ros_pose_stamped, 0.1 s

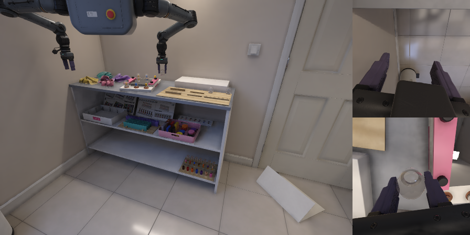R 419 -283 946, -1 0 -100, 6 100 0, 46. L 301 450 991, 0 0 -100, -53 -85 0, 76. Base. Camera -1108 -375 1239, 90 -2 -44, -2 -100 1
right_pose: {position: {x: 0.4189, y: -0.2832, z: 0.9457}, orientation: {x: -0.031, y: -1.000, z: 0.000, w: 0.003}}
right_gripper: {position: 0.0461}
left_pose: {position: {x: 0.3009, y: 0.4500, z: 0.9914}, orientation: {x: -0.961, y: 0.277, z: 0.000, w: 0.001}}
left_gripper: {position: 0.0764}
base: {forward: 0.0000, left: 0.0000, turn_left: 0.000}

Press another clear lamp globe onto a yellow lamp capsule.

right_pose: {position: {x: 0.4646, y: -0.2544, z: 0.9457}, orientation: {x: -0.044, y: -0.999, z: 0.004, w: 0.001}}
right_gripper: {position: 0.0361}
left_pose: {position: {x: 0.3009, y: 0.4501, z: 0.9915}, orientation: {x: -0.961, y: 0.277, z: -0.001, w: 0.001}}
base: {forward: 0.0002, left: 0.0001, turn_left: 0.000}
